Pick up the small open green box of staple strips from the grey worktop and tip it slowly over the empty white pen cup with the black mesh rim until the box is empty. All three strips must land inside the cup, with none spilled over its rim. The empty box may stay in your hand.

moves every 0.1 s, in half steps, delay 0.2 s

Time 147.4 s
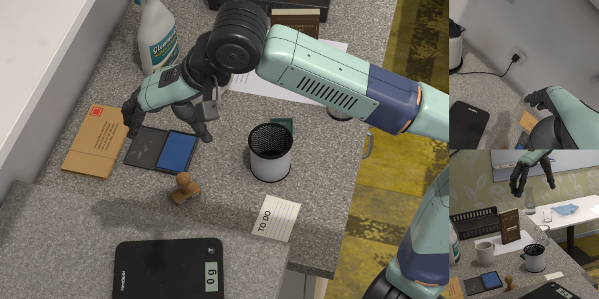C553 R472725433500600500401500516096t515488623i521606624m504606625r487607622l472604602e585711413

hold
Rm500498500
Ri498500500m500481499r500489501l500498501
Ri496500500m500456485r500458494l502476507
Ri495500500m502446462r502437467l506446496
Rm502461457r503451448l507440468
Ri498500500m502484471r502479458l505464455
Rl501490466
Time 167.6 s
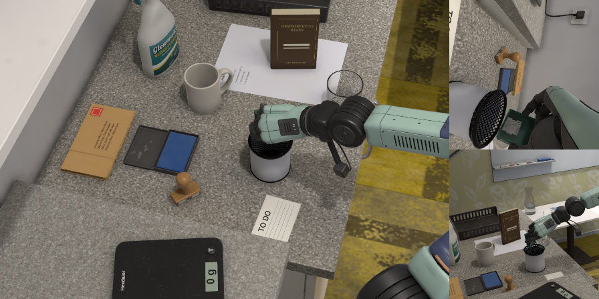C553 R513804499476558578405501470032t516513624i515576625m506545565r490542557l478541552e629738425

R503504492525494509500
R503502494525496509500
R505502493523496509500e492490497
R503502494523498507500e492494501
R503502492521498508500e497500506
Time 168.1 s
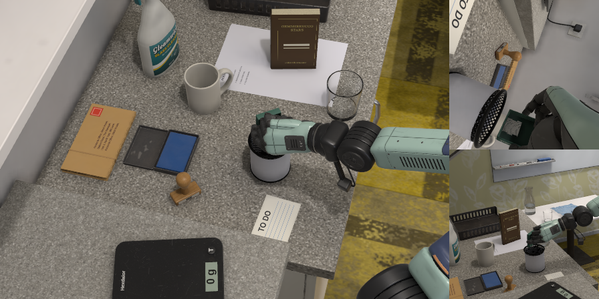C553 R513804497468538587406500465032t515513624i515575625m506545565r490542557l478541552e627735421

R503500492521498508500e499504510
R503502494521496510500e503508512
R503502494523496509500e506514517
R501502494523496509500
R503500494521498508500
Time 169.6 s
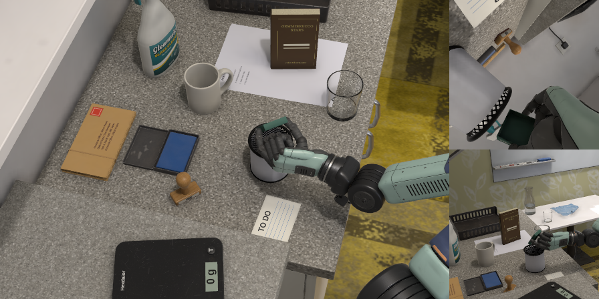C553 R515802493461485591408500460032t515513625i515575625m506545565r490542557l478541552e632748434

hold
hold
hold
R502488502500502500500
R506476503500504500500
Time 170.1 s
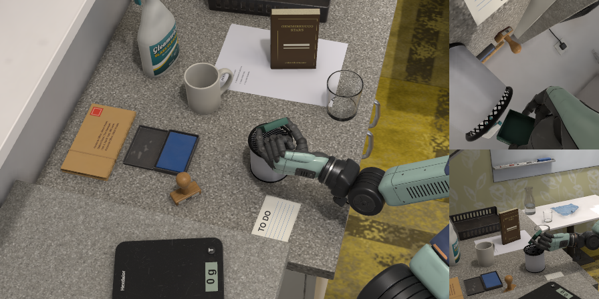C553 R515802493461481590408500460032t515513625i515575625m506545565r490542557l478541552e633750436

R519456510500510500500
R536444518500516500500
R556444528500520500500
R568452535502522500500
R571464536502520500500
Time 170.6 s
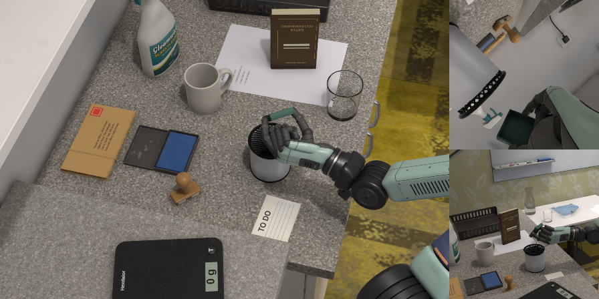C553 R519794495467481592406500466032t515513625i515575625m506545565r490542557l478541552e633744428

R566474533500518500500
R549484525500512500500
R534492516500508500500
hold
R506498503
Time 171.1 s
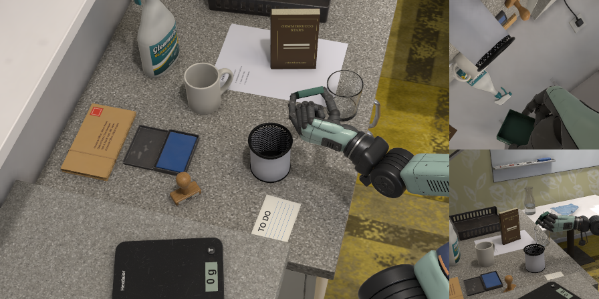C553 R534788502479481596402501479032t515513625i515575625m506545565r490542557l478541552e633737413

hold
hold
hold
hold
hold
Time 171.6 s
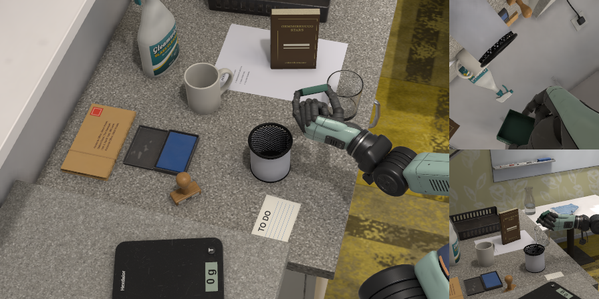C553 R535787503480481596402501480032t515513625i515575625m506545565r490542557l478541552e634737411

hold
hold
hold
hold
hold
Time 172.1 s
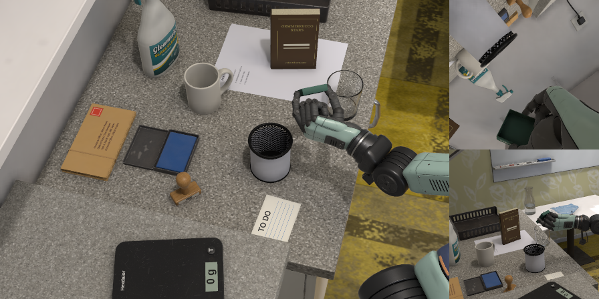C553 R535787503480481596402501480032t515513625i515575625m506545565r490542557l478541552e634737411

done
